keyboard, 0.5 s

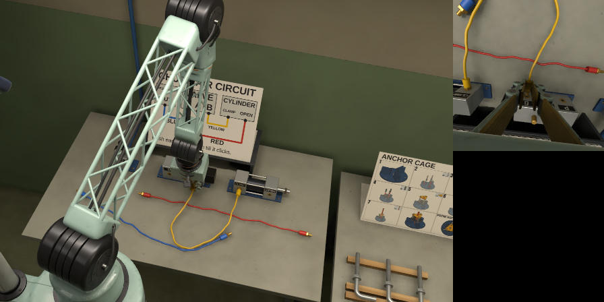R -50 1502 1066, 5 97 25, -98 0 21, 15. Base. Camera 1563, 4 77 64, 100 -5 0

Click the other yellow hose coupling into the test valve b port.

> d4 w19 x15
